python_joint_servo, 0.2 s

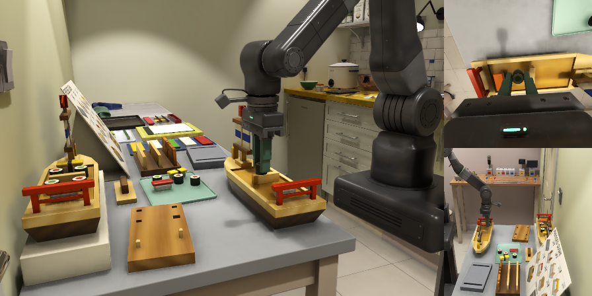R joints -93 27 105 -1 48 9, 105 392 107, 1 1 -100, 99 -10 1, 25. Torso joints 480. Base. Camera -535 784 337, 88 -41 -25, -43 -90 -3
arm.servo_j([-1.626, 0.469, 1.825, -0.011, 0.842, 0.165])
arm.gripper.move(0.025)
torso.move(0.480)
base.move(0.000, 0.000, 0.000)

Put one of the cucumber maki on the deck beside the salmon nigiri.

arm.servo_j([-1.633, 0.475, 1.846, -0.006, 0.820, 0.169])
arm.gripper.move(0.024)
